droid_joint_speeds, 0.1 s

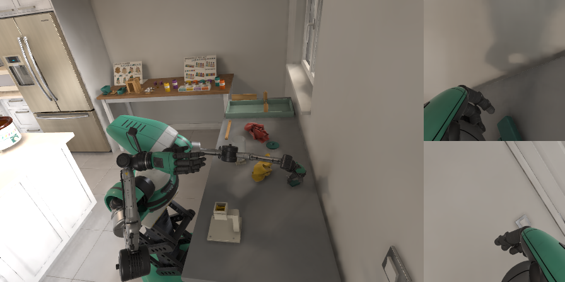R joints 101 42 -16 131 59 -97 115, 404 -116 536, 54 82 -20, 84 -50 21, 96, tips 15 -12 123, 21 106 124, 4 106 125, -13 107 122, -28 104 102. L joints 84 30 -52 51 20 -92 50, 695 404 39, -21 19 -96, -68 -74 0, 49, tips 15 -3 125, 15 -90 126, 6 -43 74, -10 -40 66, -21 -39 59. Torso joints 168. Base. Camera 786 -666 992, -41 74 -54, 90 41 -12

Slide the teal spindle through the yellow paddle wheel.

[0.00, 0.00, 0.01, 0.00, 0.01, 0.00, 0.00, 0.00, 0.000, 0.000, 0.000, 0.000, 0.000, 0.000, 0.000, 0.000, 0.000, 0.000, 0.000, 0.000, 0.000, 0.000, 0.000, -0.10, -0.01, 0.00, -0.03, -0.03, 0.10, 0.06, 0.54, 0.000, 0.000, 0.000, 0.000, 0.000, 0.000, 0.000, 0.000, 0.000, 0.000, 0.000, 0.000, 0.000, 0.000, 0.000, 0.000, 0.000, 0.000, 0.00]
